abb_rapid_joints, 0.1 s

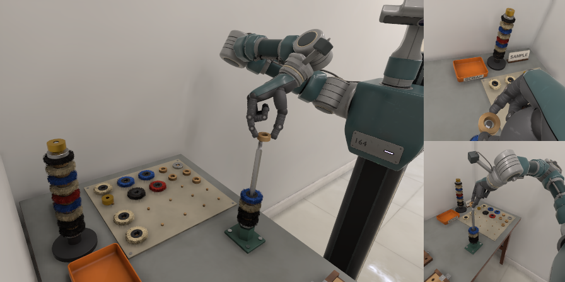R joints 120 52 -90 131 -104 95 -55, 469 -105 305, 27 33 -91, 77 -64 -1, 15, tips 15 24 124, 15 65 125, 7 44 67, -10 42 60, -21 41 55. Torso joints 590. Base. Camera 922 235 535, -60 -68 -43, -77 64 8
MoveAbsJ [119.8,51.6,-89.9,130.6,-104.1,94.8,-55.0], vmax, fine, tool0;
g_MoveTo 15.5;
Set_thumb [15.1,24.2,124.2];
Set_index [15.1,65.3,125.0];
Set_middle [6.7,44.0,67.3];
Set_ring [-10.1,41.6,60.4];
Set_little [-21.2,40.6,54.7];
Set_torso [589.8];
Set_base [0.0,0.0,0.0];

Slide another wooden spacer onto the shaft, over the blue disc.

MoveAbsJ [119.5,52.2,-90.1,130.1,-104.6,94.3,-56.1], vmax, fine, tool0;
g_MoveTo 0.5;
Set_thumb [14.8,28.5,123.1];
Set_index [15.6,61.3,124.0];
Set_middle [6.6,44.3,67.2];
Set_ring [-10.3,41.7,60.4];
Set_little [-20.6,40.6,55.0];
Set_base [0.1,-0.1,0.0];
